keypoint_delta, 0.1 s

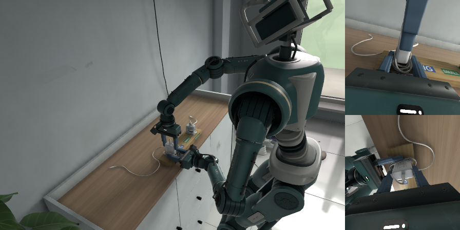R -67 722 954, 1 100 3, -85 0 52, 53. L -62 771 955, -85 5 53, 53 1 85, 47. Base. Camera 809, -4 50 86, 100 8 0

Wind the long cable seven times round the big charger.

R500500500492500505507500496 L502500499497500497502500505
